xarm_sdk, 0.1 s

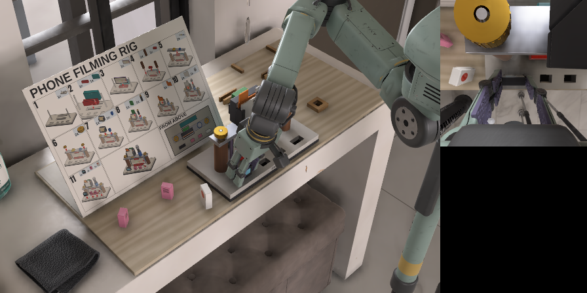R 478 267 61, 29 1 -96, 3 -100 0, 46. Base. Camera -235 953 1039, 56 -48 -68, -65 -76 0
arm.set_servo_cartesian([477.9, 266.6, 60.6, 179.9, -16.9, 1.6])
arm.set_gripper_position(324)
base.move(0.0, 0.0, 0.0)

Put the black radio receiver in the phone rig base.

arm.set_servo_cartesian([478.1, 266.8, 60.8, 179.9, -16.9, 1.6])
arm.set_gripper_position(370)
base.move(-0.1, 0.0, 0.0)
